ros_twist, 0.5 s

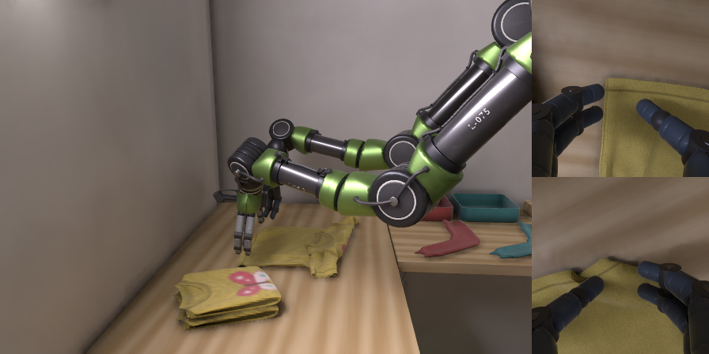R 698 -243 53, 13 -2 -99, -17 -99 0, 31, tips 0 -24 145, 12 24 147, -12 23 146. L 676 -16 51, 13 3 -99, 20 -98 0, 30, tips 0 24 145, 12 -23 147, -12 -23 147. Base. Camera 283 991 467, 31 -92 -23, -95 -31 -3

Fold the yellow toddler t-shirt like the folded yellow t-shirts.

right_twist: {linear: {x: 0.000, y: 0.000, z: -0.048}, angular: {x: 0.02, y: 0.08, z: 0.00}}
right_gripper: {position: 0.032}
right_thumb: {thumb_x: 0.000, thumb_y: 0.000, thumb_z: 0.000}
right_index: {index_x: 0.000, index_y: 0.000, index_z: 0.000}
right_middle: {middle_x: 0.000, middle_y: 0.000, middle_z: 0.000}
left_twist: {linear: {x: 0.001, y: 0.000, z: -0.048}, angular: {x: -0.02, y: 0.09, z: -0.03}}
left_gripper: {position: 0.031}
left_thumb: {thumb_x: 0.000, thumb_y: 0.000, thumb_z: 0.000}
left_index: {index_x: 0.000, index_y: 0.000, index_z: 0.000}
left_middle: {middle_x: 0.000, middle_y: 0.000, middle_z: 0.000}
cmd_vel: {linear: {x: 0.000, y: 0.000}, angular: {z: 0.000}}
